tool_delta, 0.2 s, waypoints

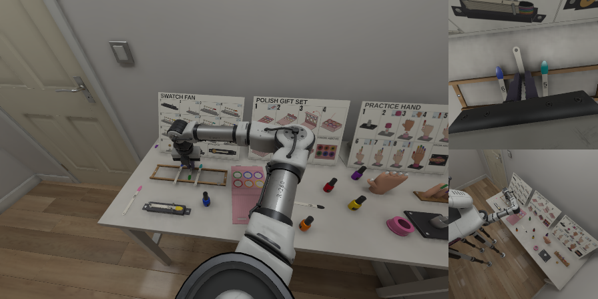R -155 522 465, 1 99 16, 100 0 -1, 9. Base. Camera 544, 0 67 74, 100 0 0

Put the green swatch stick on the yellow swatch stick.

R501500495500500500491 B500500500
